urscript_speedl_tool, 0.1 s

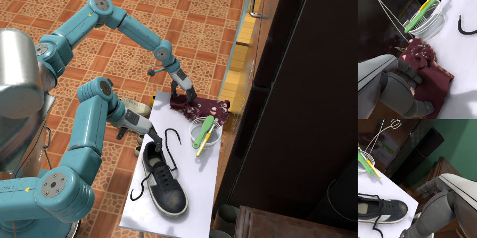R -58 924 627, 0 100 0, 98 0 -22, 96, tips 15 -12 123, 21 106 124, 4 106 125. L 87 1191 1033, 0 100 0, -86 0 50, 43, tips 15 -18 124, 21 -76 125, 4 -76 125. Camera 1807, 5 79 61, 100 -6 0

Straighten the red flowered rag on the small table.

speedl(in_tool([0.000, 0.000, 0.000, 0.00, 0.00, 0.00]), a=5) # right
rq_move(0) # right
set_thumb([0.000, 0.000, 0.000]) # right
set_index([0.000, 0.000, 0.000]) # right
set_middle([0.000, 0.000, 0.000]) # right
speedl(in_tool([0.000, 0.000, 0.000, 0.00, 0.00, 0.00]), a=5) # left
rq_move(141) # left
set_thumb([0.000, 0.000, 0.000]) # left
set_index([0.000, 0.000, 0.000]) # left
set_middle([0.000, 0.000, 0.000]) # left
